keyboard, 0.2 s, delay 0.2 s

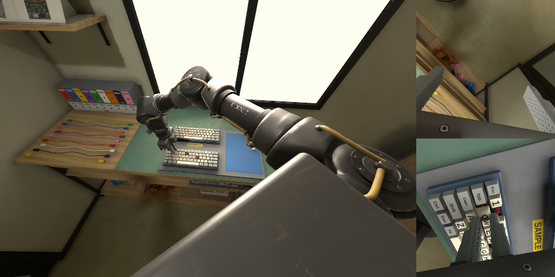R -187 612 432, 15 99 -2, 10 0 99, 13. L -585 262 2, 0 100 0, -84 0 -54, 110. Head -33 50. Camera 1457, 0 77 64, 100 0 0

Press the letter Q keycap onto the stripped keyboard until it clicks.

R> d1 f5 q1 j1 x10
